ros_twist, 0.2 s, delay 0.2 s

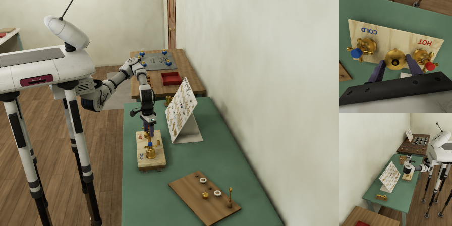R 482 -193 136, 0 0 -100, -8 100 0, 57. Base. Camera -46 -1555 1027, 39 79 -47, 89 -45 -3

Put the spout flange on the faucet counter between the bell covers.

twist: {linear: {x: 0.003, y: -0.004, z: -0.112}, angular: {x: 0.00, y: 0.00, z: 0.00}}
gripper: {position: 0.046}
cmd_vel: {linear: {x: 0.000, y: 0.000}, angular: {z: 0.00}}
